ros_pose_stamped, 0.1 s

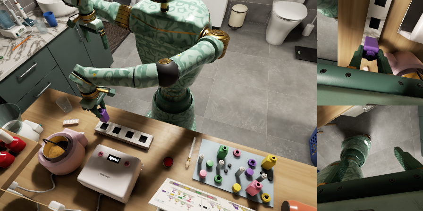R 289 -282 284, 0 0 -100, 0 -100 0, 110. L 541 -65 156, -1 1 -100, 97 23 0, 32. Base. Camera 792 431 805, -50 -36 -79, -54 84 -4
right_pose: {position: {x: 0.2887, y: -0.2820, z: 0.2841}, orientation: {x: 1.000, y: 0.000, z: 0.000, w: 0.001}}
right_gripper: {position: 0.1100}
left_pose: {position: {x: 0.5406, y: -0.0647, z: 0.1555}, orientation: {x: -0.621, y: -0.784, z: -0.003, w: 0.007}}
left_gripper: {position: 0.0319}
base: {forward: 0.0000, left: 0.0000, turn_left: 0.000}

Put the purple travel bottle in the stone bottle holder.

right_pose: {position: {x: 0.2889, y: -0.2814, z: 0.2841}, orientation: {x: 1.000, y: 0.000, z: 0.000, w: 0.000}}
left_pose: {position: {x: 0.5507, y: -0.0903, z: 0.1229}, orientation: {x: -0.628, y: -0.779, z: -0.003, w: -0.001}}
left_gripper: {position: 0.0000}
base: {forward: 0.0002, left: -0.0002, turn_left: 0.000}
